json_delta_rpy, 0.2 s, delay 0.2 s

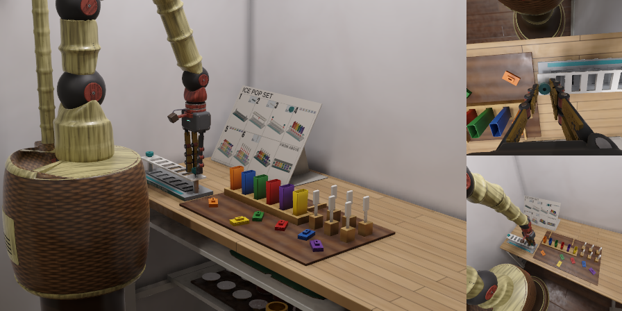R 404 114 103, -1 0 -100, -20 98 0, 25. Base. Camera -406 -1923 767, 40 87 -28, 91 -42 0

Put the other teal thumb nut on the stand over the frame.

{"arm": {"position": {"x": -0.6, "y": -0.2, "z": -5.0}, "grip": 0.12}}
